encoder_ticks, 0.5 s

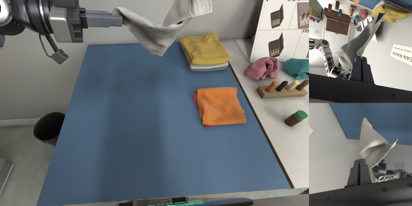R joints 89 46 -47 99 101 -89 -41, 472 -138 491, 33 60 -72, -91 1 -41, 2. L joints 52 47 -44 108 118 -45 -45, 467 48 375, 19 -96 -19, 98 20 0, 2. Torso joints 444. Base. Head -5 55. Camera 112 -6 546, 57 -5 -82, -9 -100 0
3063,2576,1514,3176,3203,1041,1586,2,2635,2586,1546,3274,3386,1536,1535,2,444,0,0,2048,1991,2673

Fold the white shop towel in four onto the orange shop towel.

2894,2645,1559,3206,3270,1145,1503,2,2899,2581,1438,3281,3225,1389,1870,0,444,0,0,2048,1991,2673
